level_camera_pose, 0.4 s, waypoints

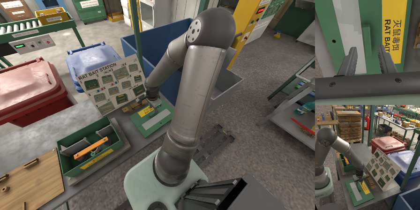R -29 639 441, 0 100 0, -62 0 79, 36. Base. Camera 722, 0 80 59, 100 0 0
R493660360500600500438500579036 B500500500

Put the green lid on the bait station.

R493675360
